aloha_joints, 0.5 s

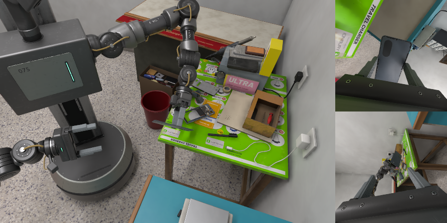R joints 39 16 -38 127 -49 -16 -41, 422 88 186, 14 99 -5, 30 -9 -95, 88. L joints 27 102 -52 130 -3 6 9, 450 392 127, 68 -57 -46, 55 -2 84, 72. Torso joints 520. Camera 905 121 818, -58 29 -76, 44 90 1
[0.479, 1.787, -0.913, 2.261, -0.049, 0.101, 0.163, 0.65, 0.681, 0.284, -0.664, 2.208, -0.857, -0.280, -0.712, 0.80, 0.520]

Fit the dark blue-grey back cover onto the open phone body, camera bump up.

[0.481, 1.596, -0.925, 2.273, 0.069, 0.192, -0.125, 0.63, 0.623, 0.223, -0.683, 2.166, -0.817, -0.310, -0.648, 0.80, 0.520]
